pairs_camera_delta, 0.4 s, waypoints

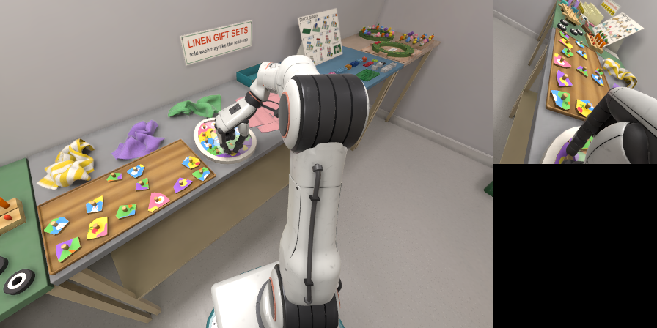R -56 -55 785, -6 69 73, -95 19 -25, 0, tips 21 51 176, 23 79 178, 9 64 89, -14 60 80, -31 60 72. Base. Camera 583, 0 -68 -74

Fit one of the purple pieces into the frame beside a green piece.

position x=+0 y=+1 z=+0 rotation rx=-0.1 ry=-0.3 rz=-0.4 grip=+2 thumb thumb_x=+0 thumb_y=-3 thumb_z=+0 index index_x=+0 index_y=+3 index_z=+0 middle middle_x=+0 middle_y=+0 middle_z=+0 ring ring_x=+0 ring_y=+0 ring_z=+0 little little_x=+1 little_y=-1 little_z=+0 | base forward=+0 left=+0 turn_left=+0.0
